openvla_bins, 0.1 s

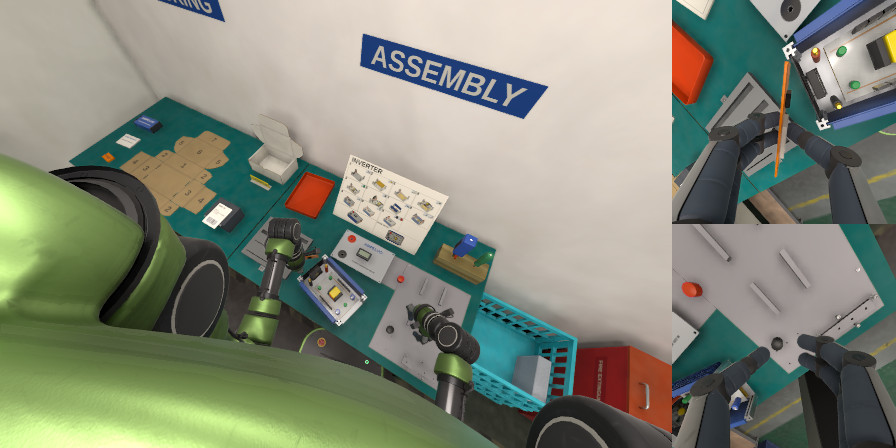R 259 331 807, 0 48 88, 38 81 -45, 30, tips 0 -24 145, 12 23 146, -12 23 147. L -132 131 914, 1 19 98, 17 97 -19, 2, tips 0 9 144, 12 -10 146, -12 -10 146. Base. Camera 1016, 0 -49 -87

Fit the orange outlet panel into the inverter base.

128 128 128 128 128 128 62 128 128 128 128 128 128 128 128 128 140 141 120 120 125 120 0 128 128 128 128 128 128 128 128 128 128 128 128
